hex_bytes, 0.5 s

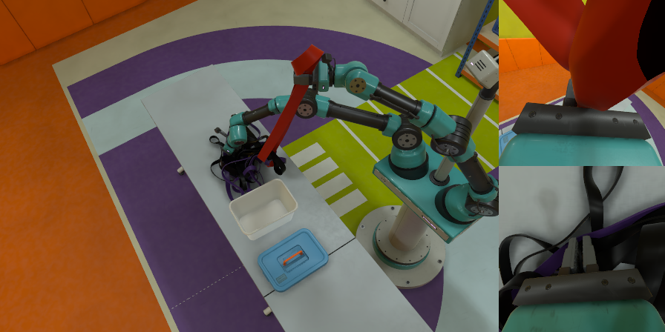R -299 1778 1244, -44 88 19, 41 1 91, 8. L 60 1010 988, -100 2 9, 9 -1 100, 12. Camera 1805, -8 84 54, 100 10 0

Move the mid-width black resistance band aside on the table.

800800800800800800FFD913793783817845811EDA
